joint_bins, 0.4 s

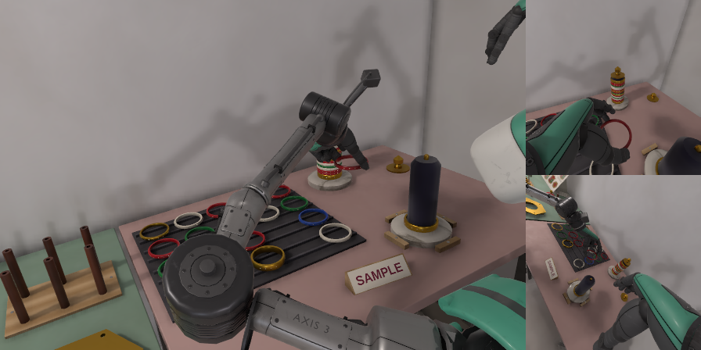R joints 158 51 -64 92 -68 111 -154, 420 -198 365, 0 -1 -100, 87 50 -1, 96, tips 15 -12 123, 21 106 124, 4 106 125, -13 107 122, -28 104 102. L joints 135 52 -83 109 89 -59 73, 596 44 183, 3 -58 -81, -100 4 -7, 67, tips 18 -11 126, 24 -97 125, 3 -88 125, -10 -41 66, -21 -39 59. Torso joints 57. Base. Camera -43 504 507, 84 -35 -41, -41 -91 -9

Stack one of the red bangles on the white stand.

129 128 128 127 128 128 128 255 128 128 128 128 128 128 128 128 128 128 128 128 128 128 128 127 98 143 119 154 130 104 137 128 128 128 128 128 128 128 128 128 128 128 128 128 128 128 127 128 128 128
